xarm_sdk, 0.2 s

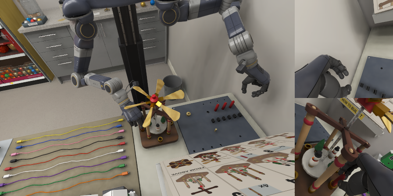R 450 -38 73, 18 12 -98, 87 44 21, 7, tips 14 36 124, 24 60 126, 6 56 125, -10 43 56, -22 42 51. L 485 475 199, 0 0 -100, -64 -77 0, 21, tips 15 -29 124, 23 -65 125, 6 -65 125, -10 -41 66, -21 -39 60. Base. Camera 834 -16 708, -65 5 -76, 19 98 -9
right.set_servo_cartesian([450.5, -37.7, 73.3, 167.9, -1.3, 117.3])
right.set_gripper_position(64)
right.move_thumb(14.5, 36.1, 124.3)
right.move_index(24.4, 60.2, 125.6)
right.move_middle(6.3, 56.4, 125.1)
right.move_ring(-9.7, 42.8, 55.7)
right.move_little(-22.0, 41.8, 51.0)
left.set_servo_cartesian([485.4, 474.9, 198.7, -180.0, 0.1, -39.6])
left.set_gripper_position(190)
left.move_thumb(15.4, -28.7, 124.2)
left.move_index(23.3, -65.2, 125.3)
left.move_middle(6.0, -65.2, 125.3)
left.move_ring(-9.7, -40.6, 66.4)
left.move_little(-21.5, -39.4, 59.6)
base.move(0.0, 0.0, 0.0)

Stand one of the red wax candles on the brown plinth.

right.set_servo_cartesian([450.3, -37.6, 74.8, 167.8, -1.4, 117.3])
right.set_gripper_position(72)
right.move_thumb(14.5, 37.1, 124.3)
right.move_index(24.4, 59.2, 125.7)
right.move_middle(7.3, 56.4, 125.1)
right.move_ring(-10.7, 42.5, 55.9)
right.move_little(-21.6, 41.8, 50.9)
left.set_servo_cartesian([485.0, 474.9, 199.0, -180.0, 0.0, -39.6])
left.set_gripper_position(182)
left.move_thumb(15.4, -29.7, 124.2)
left.move_index(23.3, -65.1, 125.3)
left.move_middle(6.0, -64.7, 125.3)
left.move_ring(-9.7, -40.6, 65.9)
left.move_little(-20.9, -39.4, 59.1)
base.move(0.1, 0.0, 0.0)
